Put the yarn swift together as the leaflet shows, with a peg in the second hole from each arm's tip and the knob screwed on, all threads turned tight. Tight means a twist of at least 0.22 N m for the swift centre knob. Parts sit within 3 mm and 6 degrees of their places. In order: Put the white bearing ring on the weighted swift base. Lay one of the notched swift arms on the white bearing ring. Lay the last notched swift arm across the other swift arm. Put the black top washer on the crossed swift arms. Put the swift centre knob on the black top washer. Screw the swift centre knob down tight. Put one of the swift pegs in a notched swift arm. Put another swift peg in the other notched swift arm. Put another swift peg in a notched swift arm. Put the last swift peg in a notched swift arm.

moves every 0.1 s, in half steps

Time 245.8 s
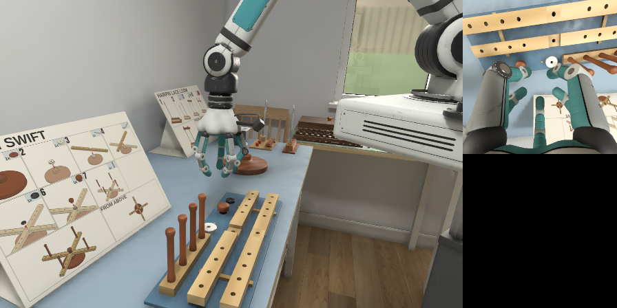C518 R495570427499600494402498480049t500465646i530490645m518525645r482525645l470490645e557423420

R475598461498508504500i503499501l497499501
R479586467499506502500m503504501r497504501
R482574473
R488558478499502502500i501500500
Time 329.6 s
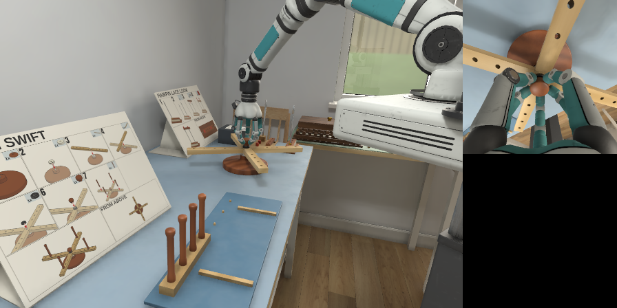C518 R520579540501600500588499452028t500477647i521493646m513517646r488517646l479493646e566452474

R504496497500578500500
R504496497500536500500
hold
hold
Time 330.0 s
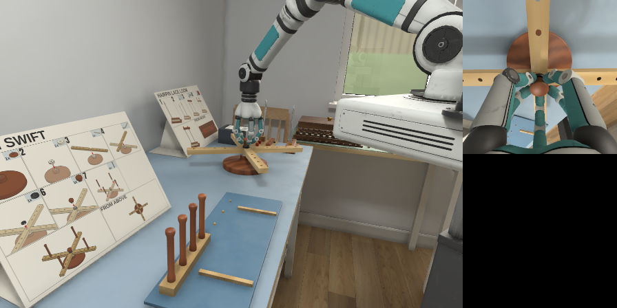C518 R520579540500600500572500431027t500477647i521493646m512517646r488517646l479492646e566452474

R504496497500496500500t500508496i490503495m495493496r504491495l510502495
R504496497500486500500t500502499i497501499m498498499r501497499l503501499
R504496497500452500500t500499500i501500500m501500500r500501500l499500500
R501496498500414500500m501501500r500501500
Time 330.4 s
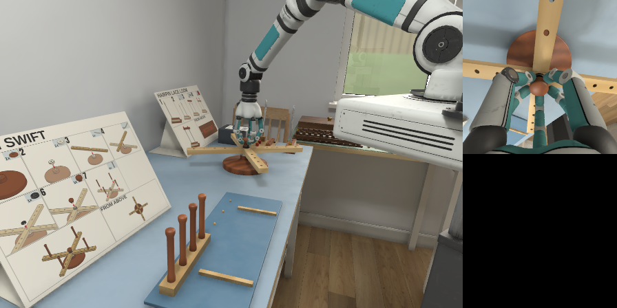C518 R520579540500600500586500450030t500475647i523493647m513518646r487518646l477491647e566452474

R501496498498394499500r500501500
R501498498498390499500t500500499i500499500m501501500r500501500l499500500
R503498499500392500500t500497500i502498500m502502500r498503500l497499500
R503498499499392502500t500497500i502498499
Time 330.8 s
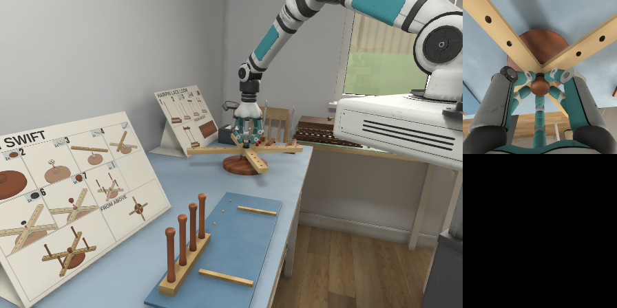C518 R520579540501600500598499518033t500474647i525493647m514520646r486519646l476492647e566452474

R503496499499392502500t500498500m501501499
R503498499500392500500i500499499
R503498499500392500500
R501498498500392500500
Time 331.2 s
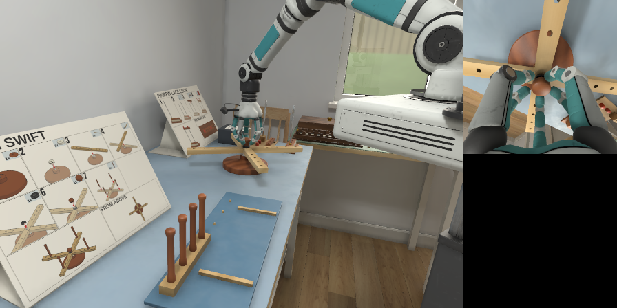C518 R520579540501600500547500588038t500472647i526491646m515521646r485521646l474491647e566452474

R503498499500394500500
R503498499500394500500m500499500
R503498499500392500500i500501500
R503498499500392500500
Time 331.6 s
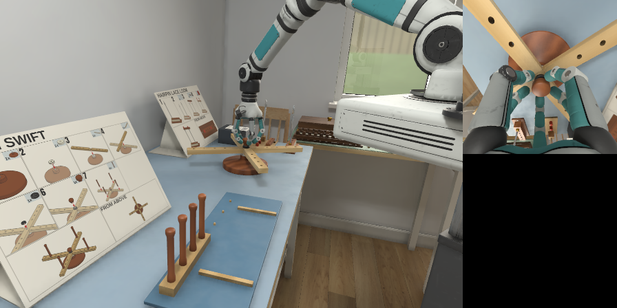C518 R520578540500600501469500595038t500472647i526492646m516521646r485521646l474491647e566452474

R503498499498392499500m499498500
R503498499498392499500
R502498501500394500500
R503498499500394500500
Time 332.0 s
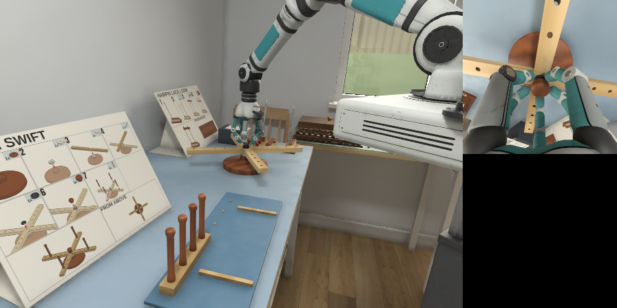C518 R520579540501600500411500545037t500472647i526492646m515521646r484521646l474491647e566452474

R503496499500392500500
R503498499500392500500m500499499
R503498499500392500500
R503498499500392500500m500501500
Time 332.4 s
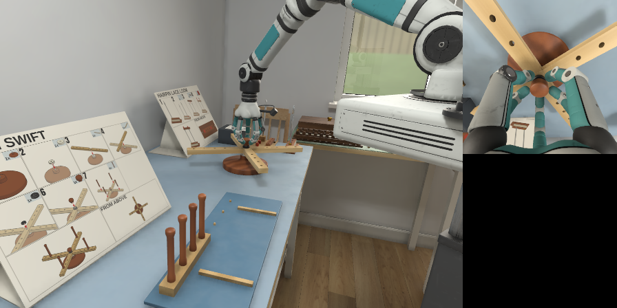C518 R520579540500600500403500476037t500472647i526492646m515520646r484521646l474491647e566452474

R503498499500394500500
R503498499500394500500
R503498499500392500500
R503498499500392500500i500499500m501501500
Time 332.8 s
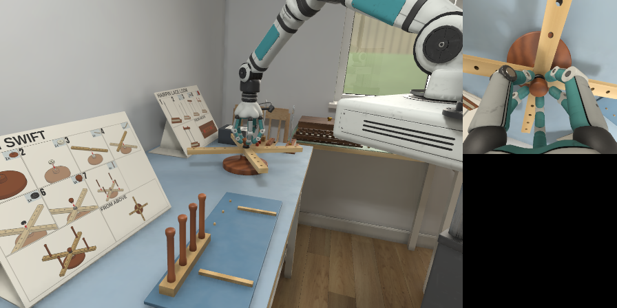C518 R520578540500600500458500409037t500472647i526492646m515521646r484521646l474491647e566452474

R503498499500394500500r500501500
R501498498498394499500i501499501m501501501l499500500
R500498500498392499500m501501501r499501500
R502498501499420502500
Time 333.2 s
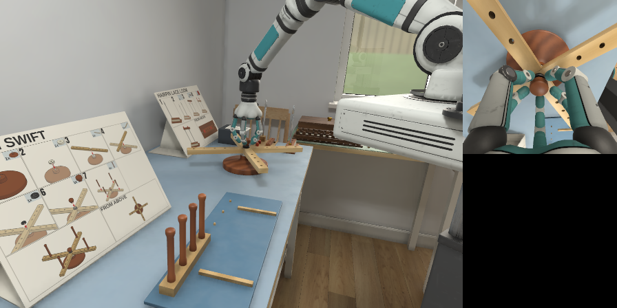C518 R520579540501600500534499406039t500472647i527491647m516522647r484522646l473491647e566453474

R503496499499464502500
R503496499500492500500
R503498499
Ri499500500m500499500
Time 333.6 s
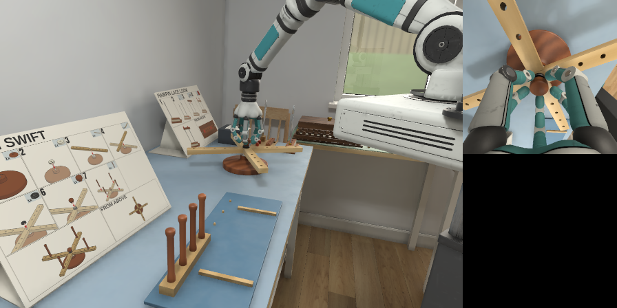C518 R520578540501600499541499409039t500472647i527491647m516522647r484522646l473491647e566452474

Rt500504500i496501500m498497500r502498500l504502500
R503498499500504500500t500505500i495502500m497496500r503497500l505502500
R503498499502510501500t500505500i495502500m497496500l505502500
R503498499502514501500t500500499i495502500m496496500r502496501l505502500
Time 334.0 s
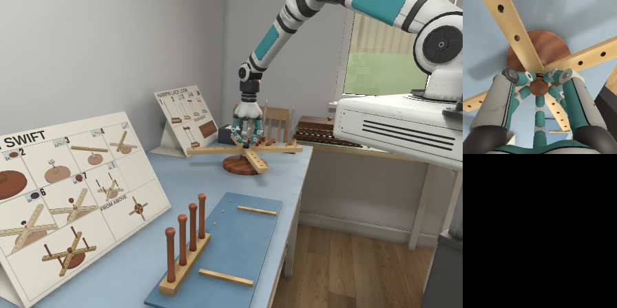C518 R520579540500600500538500407033t500475647i523493647m514519647r486520646l476493647e566452474

R503498499500538500500t500499500i495502500m497497500r502496501l500500499
R503498499500576500500i499500499m499499499r503496500
R503498499500600500500t500506498i493503496m496495496r503496496l508502496
R503498499500606500500t500510496i488505493m493490493r506491493l515504494
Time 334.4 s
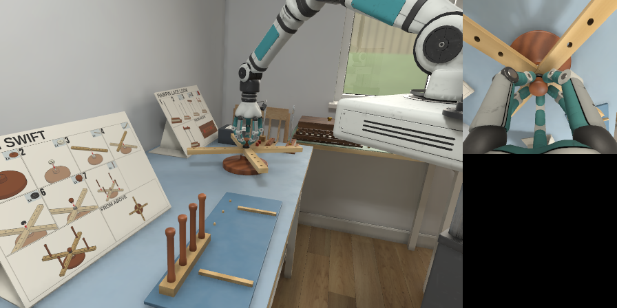C518 R520579540501600500490500400030t500475647i521492647m512517646r488518647l475493647e566452474

R502498501500606500500t500513494i484506491m491487491r508487491l519505491
R503496499502606501500t500511495i485505492m491488493
R503496499502606501500m491488492
R504496500500606500500
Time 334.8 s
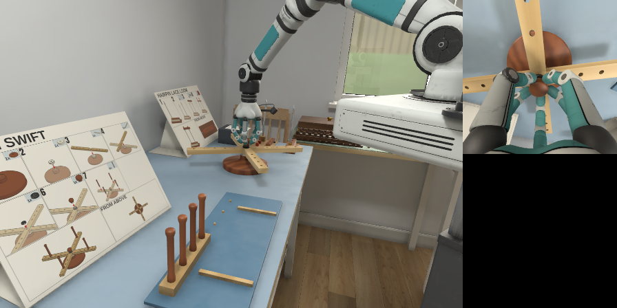C518 R520579540500600500423501437027t500477646i520494646m512516646r488519646l477494646e566452474

R504496500500606500500r507487493
R504496500500608500500
R504496500500608500500
R507496499500606500500
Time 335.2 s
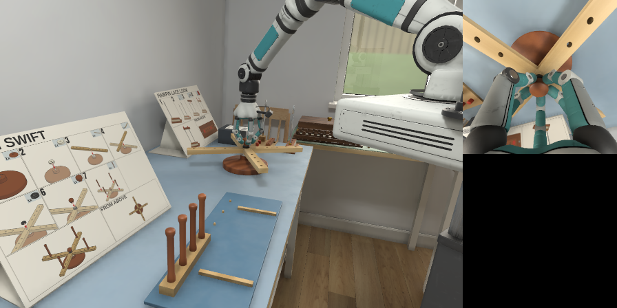C518 R519579540501600500401501511028t500477646i520494646m512516646r489519646l477495646e566452474

R507496499500606500500
R507496499500606500500
R507496499500606500500
R507496499500608500500m490488493r506485493
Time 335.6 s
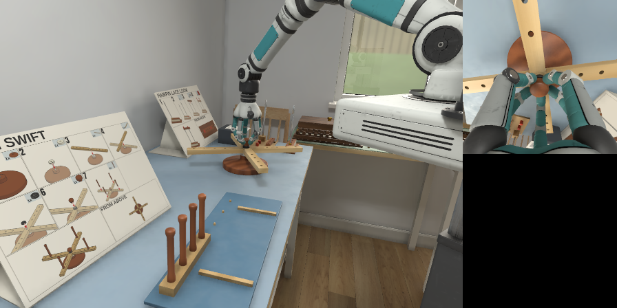C518 R519579540501600500437500578028t500478646i520494646m512517646r489519646l477495646e566452474

R508496497500608500500
R508496497500606500500
R506496496500606500500m488487491r505485492
R506496496500606500500
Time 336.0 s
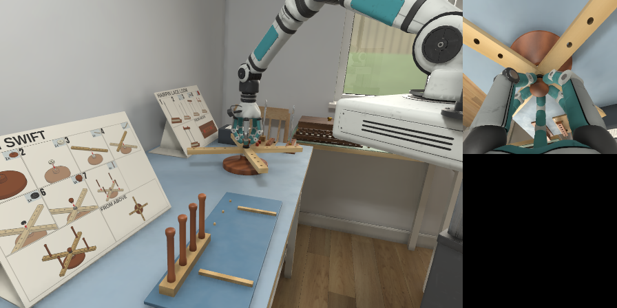C518 R519579540501600500521499598028t500478646i520494646m513517646r489519646l477495646e566452474

R506496496500606500500
R507496495500608500500
R507496495500608500500
R507496495500606500500m488488492
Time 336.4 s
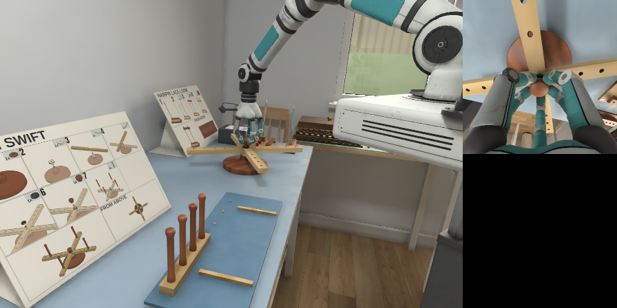C518 R520579540501600500585499553027t500477646i521494646m513517646r489519646l478495646e566452474

R505496494500606500500
R504496496500606500500m488488491r504487493
R504496496500606500500
R503496495500606500500
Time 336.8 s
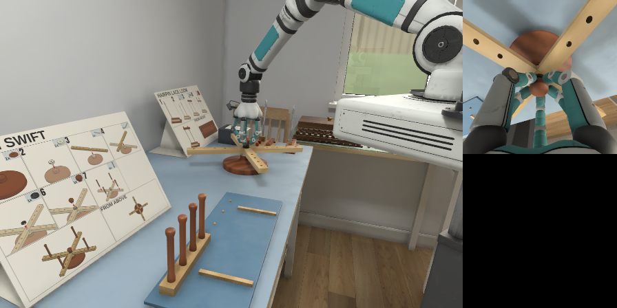C518 R520579540501600500597499478027t500477646i520494646m512516646r489518646l478494646e566452475

R503496495500606500500
R503496495500594500500l517506491
R502496496500554500500
R502496496500518500500
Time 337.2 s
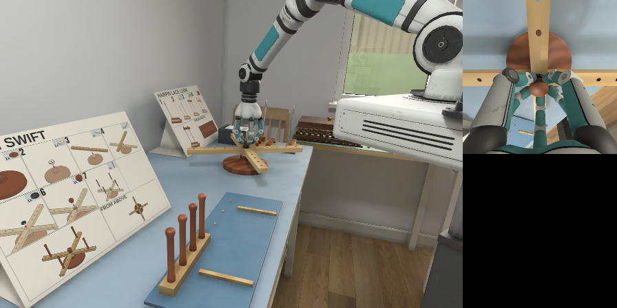C518 R520579540500600500572500431027t500477646i520493646m512516646r489518646l477494646e566452475

hold
hold
R503498499500500500500
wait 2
Rm488489492r504488494
Rt500508497i489503495m491492495r503491496l514505494
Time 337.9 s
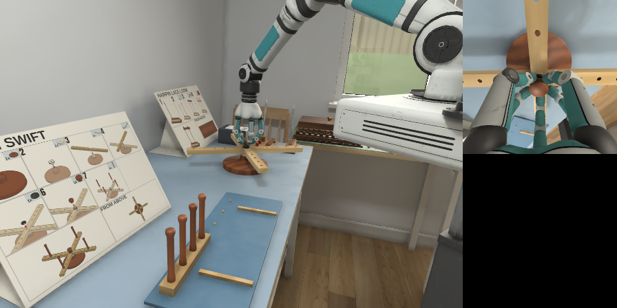C518 R520579540500600500572500430027t500477646i520494646m512516646r488518646l477494646e566453475

R502496496500496500500t500503499i496501498m497497498r501497499l505502498
R502496496498486499500t500499500i501500500m501500500r500501500l500499500
R502496496498450499500
R502496496500414500500t500499499m500500499r500501499l499500499
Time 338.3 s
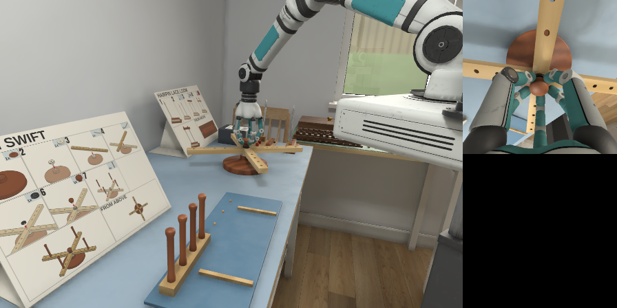C518 R520579540501600500587499451031t500474647i523494647m513518647r488519646l476493647e566453475

R501498498500396500500i500499499m500501499r499501499
R501498498500392500500t500498499i501498499m502502499r498502500l497500500
R501498498500392500500t500498500i501498499m502502500r498502500
R503496499499392502500i500498499
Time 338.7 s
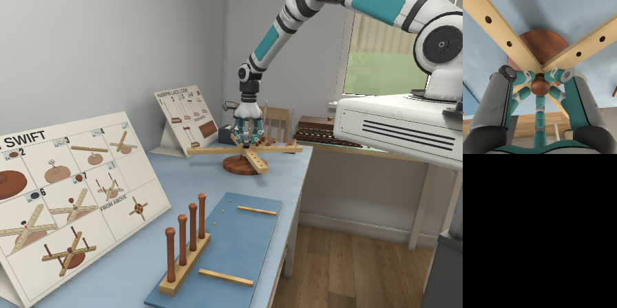C518 R520579540501600500596499528036t500472646i525492646m514520646r486521646l474493647e566452474

R503498499497392501500t500500501m501501500r499501500
R503498499500392500500t500501500
R503498499500392500500m500499500
R503498499500392500500
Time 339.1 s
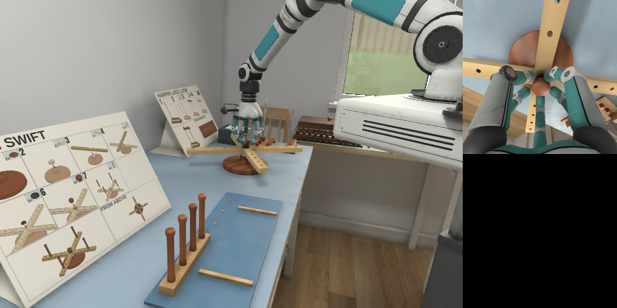C518 R520579540501600500547500588037t500473646i525491646m515521646r486522646l474493647e566452474

R503498499500394500500i500501500
R503498499500394500500
R503498499500392500500m499498499
R503498499500392500500
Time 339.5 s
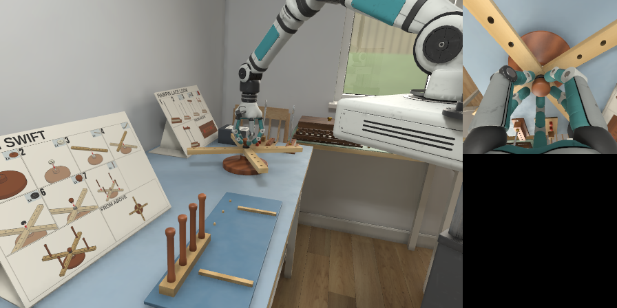C518 R520579540500600501469500595037t500473646i525492646m515521647r486522646l474493647e566452474

R503498499500392500500m499497499
R503498499498392499500
R503498499498392499500m499497499
R503498499500392500500
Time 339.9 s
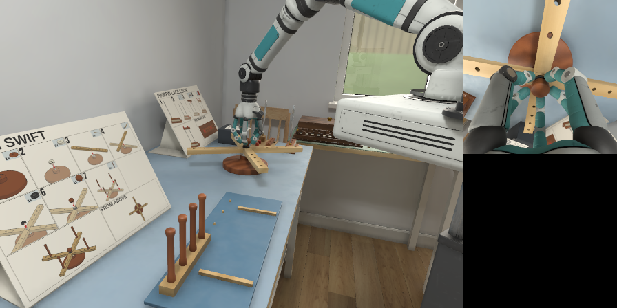C518 R520579540501600500410500544036t500473646i525492646m515520646r485522646l474493647e566452474

R503498499500394500500
R503498499500394500500m499498499
R503498499500392500500
R503496499500392500500
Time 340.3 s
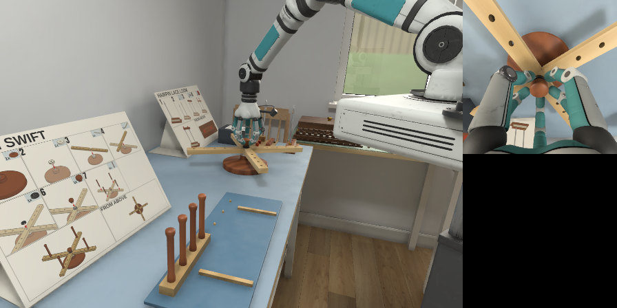C518 R520579540500600500403500476035t500473646i525492646m514519646r485522646l474493647e566452474

R502496501500392500500
R502498501500392500500m500501500
R503498499500392500500
R503498499500392500500
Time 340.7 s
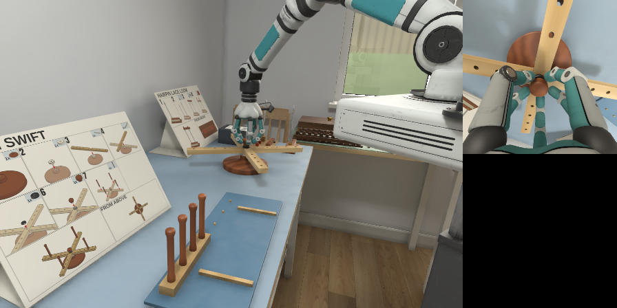C518 R520579540500600500459500409036t500473646i525492646m514519646r485522646l474493647e566452474

R503498499500394500500i501499500m502503501
R503498499500394500500t500499500r499501501l500499500
R503498499499392502500
R503498499499420502500
